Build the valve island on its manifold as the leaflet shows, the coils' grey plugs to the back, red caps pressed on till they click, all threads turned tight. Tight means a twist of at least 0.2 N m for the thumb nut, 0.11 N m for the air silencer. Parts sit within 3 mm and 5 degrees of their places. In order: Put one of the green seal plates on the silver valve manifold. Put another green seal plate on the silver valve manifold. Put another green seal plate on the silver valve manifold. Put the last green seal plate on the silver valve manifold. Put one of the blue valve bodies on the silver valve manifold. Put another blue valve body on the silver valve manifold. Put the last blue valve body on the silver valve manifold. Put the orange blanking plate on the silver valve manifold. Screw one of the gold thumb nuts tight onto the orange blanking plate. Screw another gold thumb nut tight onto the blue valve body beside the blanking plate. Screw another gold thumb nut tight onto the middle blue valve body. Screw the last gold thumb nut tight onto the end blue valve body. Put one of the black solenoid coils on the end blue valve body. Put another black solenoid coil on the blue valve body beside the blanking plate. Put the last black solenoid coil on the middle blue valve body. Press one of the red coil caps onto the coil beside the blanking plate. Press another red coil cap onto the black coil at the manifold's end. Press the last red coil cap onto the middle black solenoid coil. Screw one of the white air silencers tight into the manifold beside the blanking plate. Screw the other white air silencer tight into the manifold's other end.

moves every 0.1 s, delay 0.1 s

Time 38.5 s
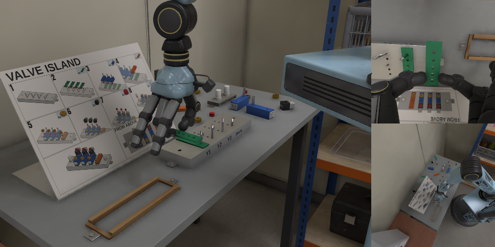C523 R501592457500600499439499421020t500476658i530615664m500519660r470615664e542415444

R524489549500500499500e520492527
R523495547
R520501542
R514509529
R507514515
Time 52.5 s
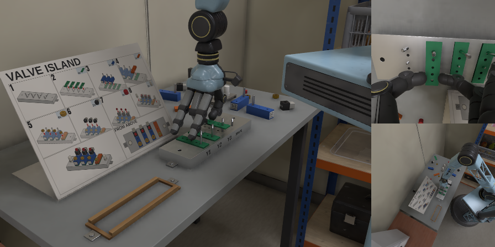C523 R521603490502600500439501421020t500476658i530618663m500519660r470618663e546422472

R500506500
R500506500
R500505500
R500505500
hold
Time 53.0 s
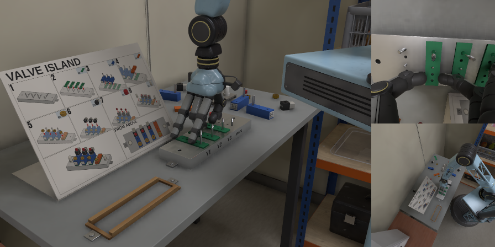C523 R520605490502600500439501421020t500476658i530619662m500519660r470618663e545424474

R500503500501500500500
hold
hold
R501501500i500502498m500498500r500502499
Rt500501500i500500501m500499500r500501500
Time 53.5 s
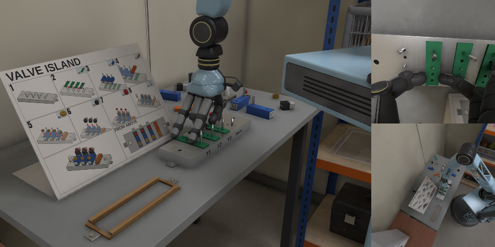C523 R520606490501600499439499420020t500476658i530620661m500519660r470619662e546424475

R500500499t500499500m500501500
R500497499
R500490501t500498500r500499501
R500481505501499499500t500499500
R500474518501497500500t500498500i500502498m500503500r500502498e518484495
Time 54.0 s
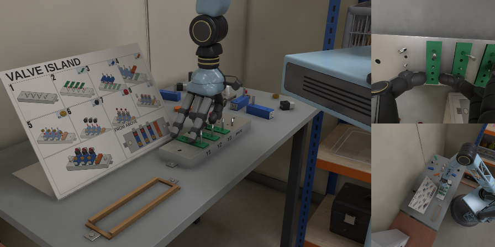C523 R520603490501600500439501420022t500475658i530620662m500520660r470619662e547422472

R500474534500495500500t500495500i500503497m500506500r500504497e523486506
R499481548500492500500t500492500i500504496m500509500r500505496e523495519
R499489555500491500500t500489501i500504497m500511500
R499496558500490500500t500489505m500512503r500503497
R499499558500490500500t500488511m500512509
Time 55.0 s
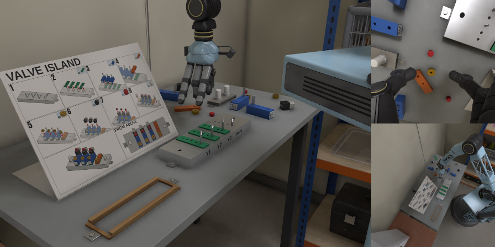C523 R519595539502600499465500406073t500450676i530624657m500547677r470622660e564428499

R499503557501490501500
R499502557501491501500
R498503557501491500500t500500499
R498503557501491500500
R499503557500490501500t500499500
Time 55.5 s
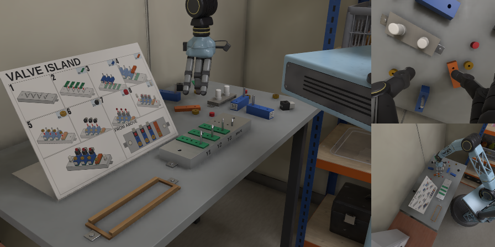C523 R518596568501600500481500402076t500450676i530624657m500549678r470622660e570441514

R499502557500490501500e508531525
R499503558501490501500
R497503557501491501500
R498503557501491500500
R499503557501491500500
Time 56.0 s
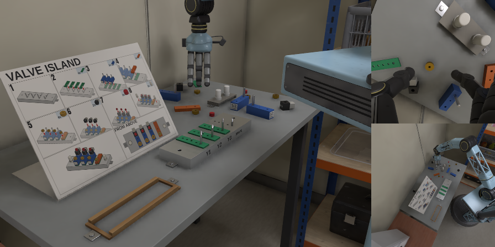C523 R517598596500600499498499400077t500449676i530624657m500549678r470622660e574459527

R498504556501490501500
R499505554501491501500
R500507549501492501500
R498510535502494501500
R498513522502496500500
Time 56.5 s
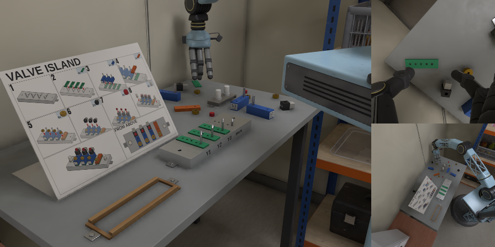C523 R517600623500600498514498401077t500449676i530624657m500549678r470622660e574484536

R499510510
hold
hold
hold
hold
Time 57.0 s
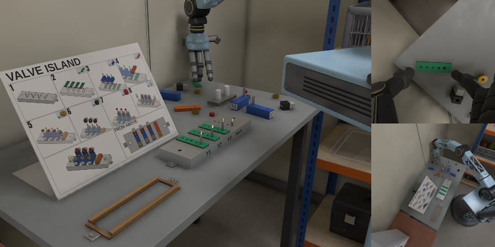C523 R517603627500600500516500401077t500449676i530624657m500549678r470622660e573488536

R499506499
R498510498
R498513497
R499511498
R500509498
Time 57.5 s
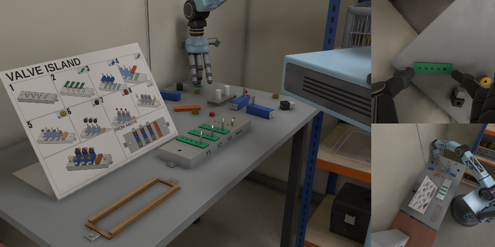C523 R516607626500600500516500401077t500449676i530624657m500549678r470622660e572490537

R500508500
R500505500
hold
hold
R500501500
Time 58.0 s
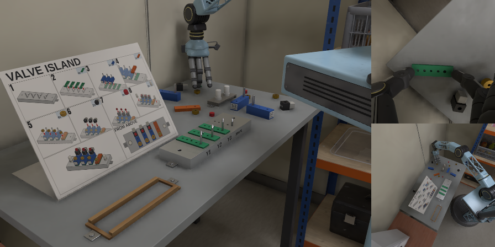C523 R516610626500600500516500401077t500449676i530624657m500549678r470622660e572492537

Rm500499501
R504501498
R511501495
R519501493
R524502491
R525502491
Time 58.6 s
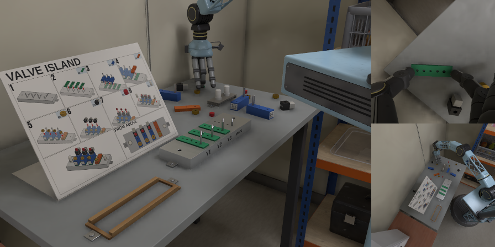C523 R522609623500600500516500401076t500448676i530624657m500548678r470622660e576485537

R525502491m500501500
R525502491
R525502490t500501500m500502500
R524502490
R522502491
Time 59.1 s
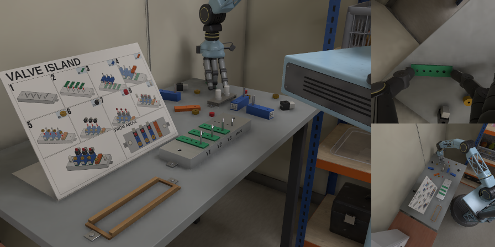C523 R534609619500600500516500401076t500448676i530624657m500548678r470622660e584475537

R516502494m500502501
R508502497m500502501
hold
R501502500
Rm500503500
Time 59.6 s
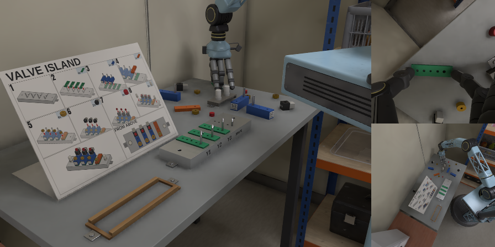C523 R538609617500600500516500401076t500449676i530624657m500548678r470622660e587473537

R501501500
R501497500
R500492500
R500487500m500500501
R500487500m500499500
R500492500m500498500
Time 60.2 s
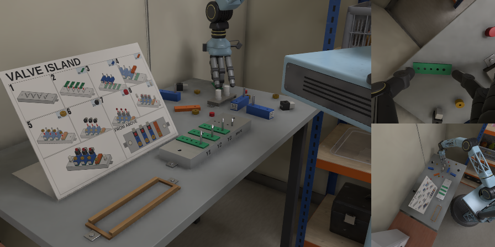C523 R538605617500600500516500401078t500449676i530624657m500551679r470622660e588470536

hold
hold
hold
Rt500499500
Rt500493502m500506501
Rt500480504m500519503
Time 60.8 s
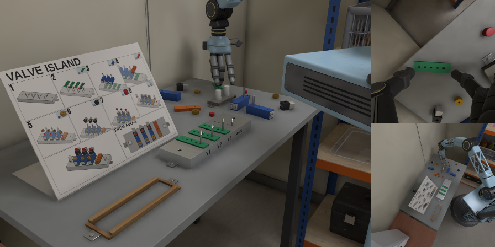C523 R538605617500600500516500401079t500448676i530624657m500550679r470622660e588470536

Rt500467502m500532501
Rt500469499m500533498
Rt500476497m500523497
Rt500487497
hold
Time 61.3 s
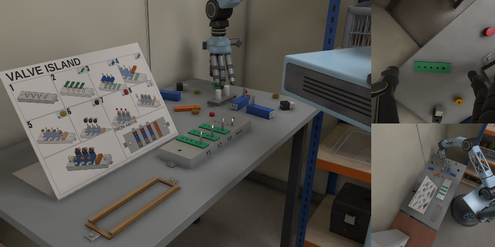C523 R538605617500600500516500401152t500410677i530624657m500590678r470622660e588470536

hold
R500498499t500500499m500498500r500503497
R500496499t500504499m500494500
R499495499500501500500t500508500m500491500
R499495499t500510500m500490500
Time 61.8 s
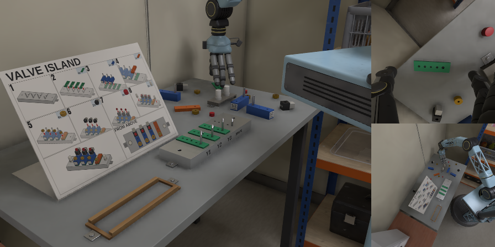C523 R538604617500600500516500401148t500413676i530624657m500584679r470621660e588469535

R499495499t500510499m500490499
R499494499t500509499m500490499
R499494499t500507499m500490499
R498495498t500506500m500490500
R497495497500501500500t500506500m500490500
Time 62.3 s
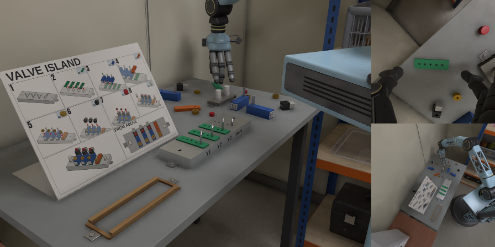C523 R537601616500600500516500401119t500426676i530624657m500568678r470621661e588467535

R496495496500502500500t500507500m500489501
R495495495500502500500t500508500m500489500
R494495493500503500500t500508500m500488500
R493495492500503500500t500509500m500488500
R493495492500503500500t500509500m500489500
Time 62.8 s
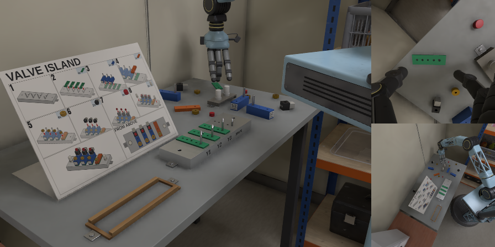C523 R534599614500600500511500401092t500436676i530624657m500551678r470621661e586464533

R493495492t500509500m500489500
R493495492499502500500t500509500m500489500e492493494
R493495492499503500500t500509500m500488500e493494495
R492496492500503500500t500509500m500488500
R492497492500503500500t500510500m500495500
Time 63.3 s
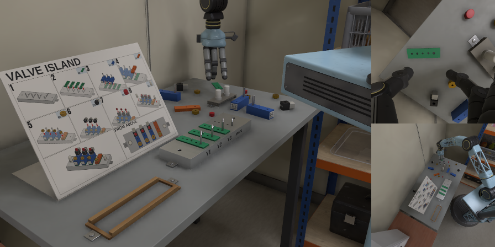C523 R531597610500600500507500400062t500448676i530624657m500534678r470621661e583460531

R492497491500503500500t500511500m500495500
R492498491500503500500t500512500m500497500
R492499491500503500500t500512500
R491499491500503500500t500512500
R491498491500503500500t500507498i500498502m500488497r500503498
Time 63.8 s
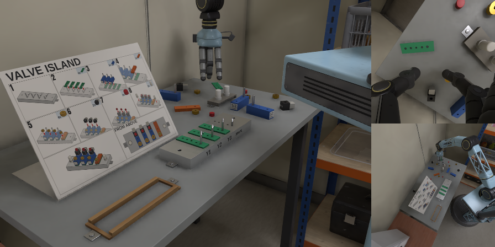C523 R527596605500600500501500400042t500464676i530624657m500529678r470621661e580458528

R491498491500503500500t500501499i500500499m500499500r500504496
R492498491500503500500t500502500
R492500491500503500500
R493501491t500503501i500503497
R493502492500502500500t500502500i500503497
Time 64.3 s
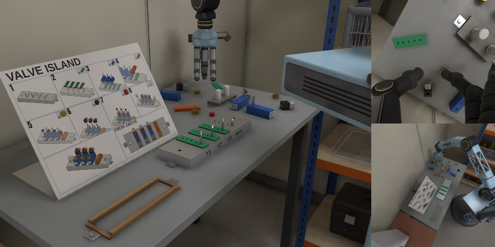C523 R522595601500600500496500400036t500468676i530620661m500528678r470624657e577456526

R492502492499503500500i500503497m500501500
R492502492499503500500
R493502492500503500500i500506495
R494502492
R493502492500502500500i500505496
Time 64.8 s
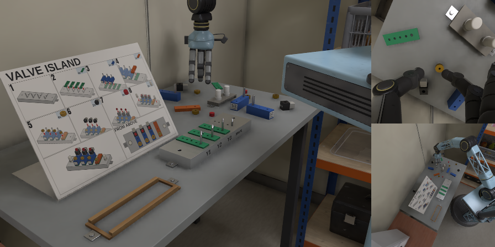C523 R519596597500600500492500400036t500469676i530622660m500528678r470625657e575455525

R493503493500502500500i500503497
R494503495500502500500
R497503496
R499504498500501500500
R499505499
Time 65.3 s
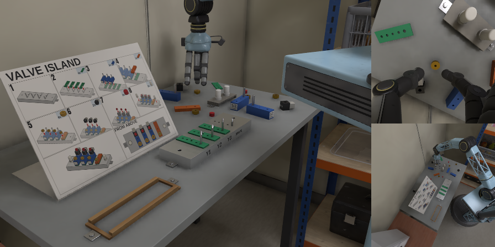C523 R517598594500600500489500401036t500469676i530625657m500528678r470625657e572455524

R499505499500501500500
R499504499
R499504499
R499504499
R499504498500501501500
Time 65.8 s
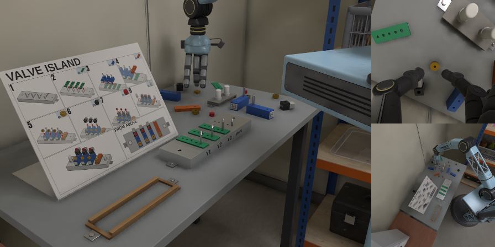C523 R516600594500600500488500401036t500469676i530625657m500528678r470625657e572457524

hold
hold
R500500500
hold
hold
R500506499
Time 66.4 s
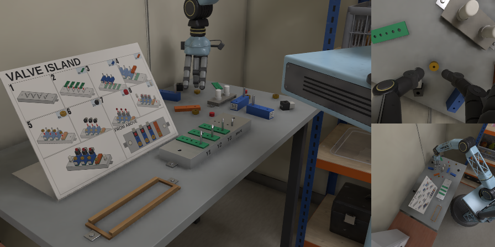C523 R516601594499600500487500401036t500469676i530625657m500528678r470625657e572457525

R499512498
R499516498
R499514499
R500513500
R500512500t500502500m500499500
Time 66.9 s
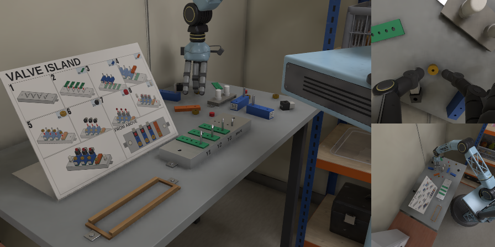C523 R515608593499600500487500401036t500469676i530625657m500528678r470625657e571461526

R500508500t500501500
R500504500t500503499i500497502m500495499r500498502
Rt500504499i500493506m500494498r500494505
R500502500i500493506r500493506
Ri500492506m500496499r500492506
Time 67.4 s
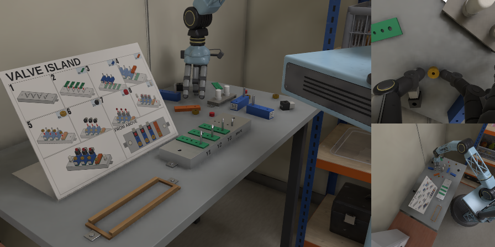C523 R515610593499600500487500401028t500472675i530619661m500523676r470620661e570462527

Rt500503500i500492506m500498500r500492506
Ri500492506r500492506
Rt500503500i500493505m500499500r500493505
Ri500494504m500498500r500493505
R500500500500500500500t500503500
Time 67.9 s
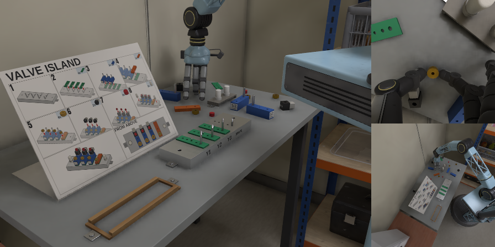C523 R515610593500600501487500401024t500474675i530608669m500521676r470609669e570462527

Ri500497502m500498500r500496502
Rt500503500i500498501m500498500
Rm500497500
hold
Rt500503499m500497499
Rm500496499
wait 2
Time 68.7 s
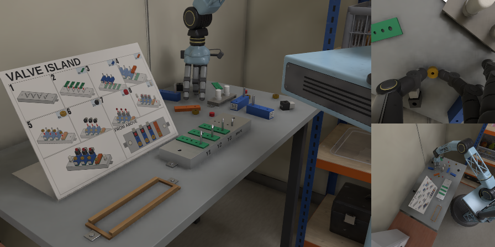C523 R515610593500600501487501401020t500476675i530605671m500520677r470605671e570462526

R500494498500501500500
R499488493500502500500
R495484482500507500500
R492487469500511500500
R490491460500515500500
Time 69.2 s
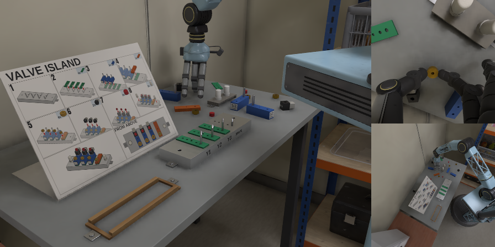C523 R514605587499600501479501402020t500476675i530605671m500520677r470605671e568455522

R490495456500516500500
R490498457499515500500
R490503462499513500500
R494507474499510500500
R497510486500506500500
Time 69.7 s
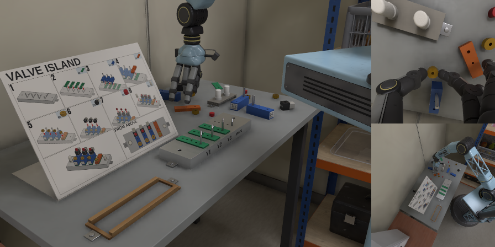C523 R509605568499600501456501410020t500476675i530605671m500520677r470605671e561447513

R499507494
hold
R500499500
hold
hold
R500501500
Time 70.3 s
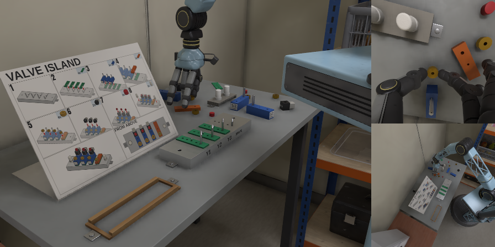C523 R509607566499600501454501411020t500476675i530605671m500520677r470605671e560447512

R500503500
R500506500
R500506500
R500506500
R500505500
